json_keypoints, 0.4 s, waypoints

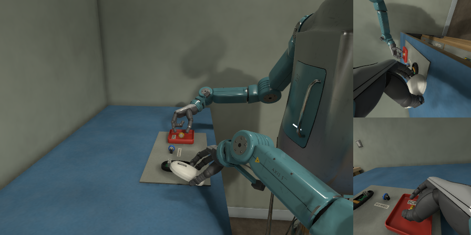R 480 -280 48, -5 76 -65, 100 8 2, 21, tips 15 22 125, 15 72 125, 6 44 74. L 391 68 61, 69 1 -72, -6 100 -5, 51, tips 15 -13 124, 24 -78 125, 6 -80 125. Base. Camera 344 635 432, 16 -93 -33, -99 -17 0
{"right": {"points": [486.3, -371.0, 125.9, 459.4, -281.3, 48.1, 500.7, -277.9, 48.8], "thumb": [15.3, 21.5, 124.6], "index": [15.2, 72.3, 125.5], "middle": [6.2, 43.6, 74.1]}, "left": {"points": [308.3, 67.2, 148.0, 388.8, 103.7, 59.5, 393.2, 33.1, 62.7], "thumb": [14.9, -13.1, 124.3], "index": [23.6, -78.1, 125.2], "middle": [5.7, -79.8, 125.2]}, "base": [0.0, 0.0, 0.000]}

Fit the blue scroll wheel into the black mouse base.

{"right": {"points": [495.2, -302.1, 128.7, 473.5, -211.8, 49.9, 514.7, -208.3, 53.5], "thumb": [15.4, 21.4, 124.6], "index": [15.1, 72.0, 125.4], "middle": [6.2, 43.8, 73.9]}, "left": {"points": [308.4, 67.0, 148.1, 389.3, 96.0, 59.9, 392.8, 40.5, 62.4], "thumb": [16.9, -28.1, 122.3], "index": [22.4, -71.2, 124.3], "middle": [6.4, -71.7, 124.0]}}
